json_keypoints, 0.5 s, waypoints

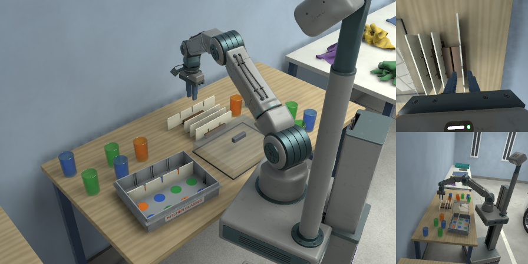R 610 -359 121, 0 0 -100, 96 -30 0, 24. Base. Camera -216 977 1076, 41 -69 -59, -86 -51 -1
{"arm": {"points": [609.8, -359.5, 240.6, 589.0, -352.8, 120.5, 631.2, -365.9, 120.7]}, "base": [0.0, 0.0, 0.000]}

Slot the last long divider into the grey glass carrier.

{"arm": {"points": [611.4, -358.4, 170.4, 590.2, -352.3, 50.4, 632.5, -365.0, 50.4]}}
